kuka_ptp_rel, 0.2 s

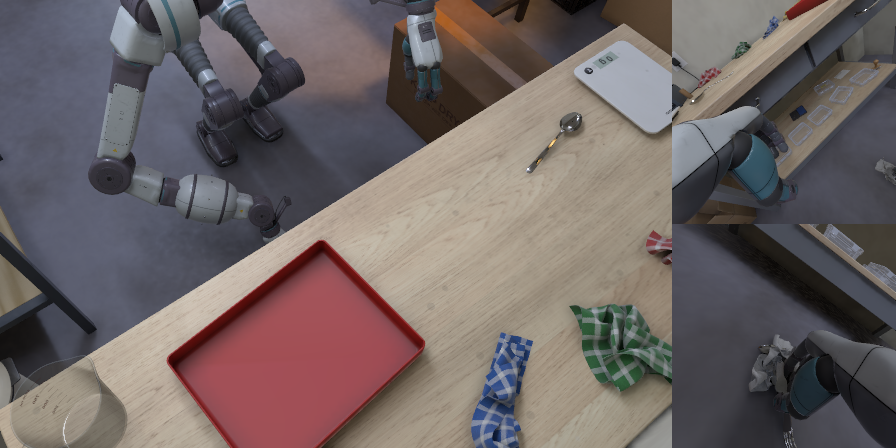R joints 56 39 -60 98 -10 -50 72, 612 -145 26, 0 1 -100, 100 3 0, 19, tips 21 39 154, 30 89 155, 6 69 154. L joints 118 59 -45 131 72 -94 48, 701 207 747, 0 0 -100, -97 25 0, 50, tips 22 -23 153, 30 -93 154, 6 -93 155. Torso joints 19. Base. Camera 1401 -523 1790, -41 29 -87, 58 82 0

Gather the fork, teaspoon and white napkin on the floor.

R: GRIP(17.6)
R: SET_middle({middle_x 0.0, middle_y -3.2, middle_z 0.1})
L: GRIP(50.0)
